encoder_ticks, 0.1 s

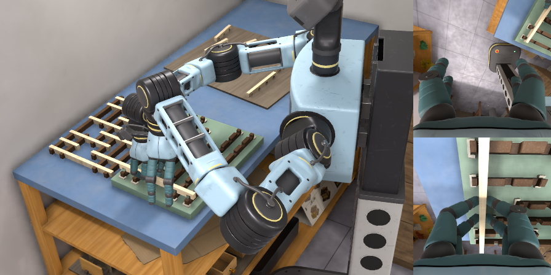R joints 81 -5 -84 60 -101 91 -7, 496 80 859, 0 1 -100, -32 -95 0, 5, tips 18 -10 130, 19 12 131, -19 11 131, -19 -11 130. L joints 140 79 -106 119 -64 114 -46, 342 330 1086, 0 0 -100, 0 -100 0, 112, tips 19 65 131, 19 -65 131, -19 -65 131, -19 65 131. Torso joints 627. Base. Camera -12 1232 1911, 23 -77 -60, -97 -24 -6
2972,1992,1097,2733,900,3088,1970,5,18,-10,130,19,12,131,-19,11,131,-19,-11,130,3643,2947,845,3402,1317,3350,1528,112,19,65,131,19,-65,131,-19,-65,131,-19,65,131,627,0,0,2048

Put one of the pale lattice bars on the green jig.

2965,1991,1092,2731,896,3081,1970,0,18,11,118,19,-23,107,-19,-22,109,-19,22,107,3643,2947,845,3402,1317,3350,1528,112,19,65,131,19,-65,131,-19,-65,131,-19,65,131,627,0,0,2048
